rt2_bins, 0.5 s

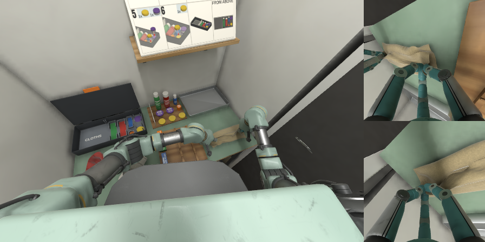R 474 -431 841, 22 -22 -95, 71 70 0, 0, tips 0 -4 147, 7 2 149, -8 6 149. L 426 -214 842, 23 -52 -82, -49 66 -56, 0, tips 0 3 148, 7 -5 147, -5 -8 147. Base. Head -5 55. Camera 98 -9 1532, 57 -5 -82, -9 -100 0

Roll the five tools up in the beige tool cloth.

0 119 126 125 128 128 128 193 128 128 128 128 128 128 128 128 128 119 126 125 128 128 128 203 128 128 128 128 128 128 128 128 128 128 128 128 128 128
